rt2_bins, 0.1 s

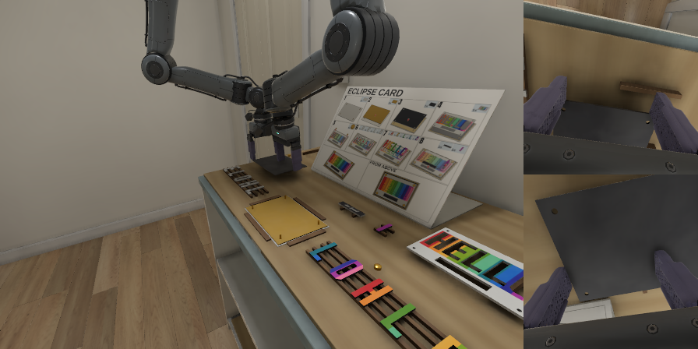R 161 -40 59, 12 -1 -99, 38 92 4, 94. L 197 96 56, 1 1 -100, 92 -39 0, 94. Base. Camera -481 -520 348, 67 64 -38, 66 -75 -8

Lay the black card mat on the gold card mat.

0 114 116 128 128 128 128 0 114 116 129 128 128 128 0 128 128 128
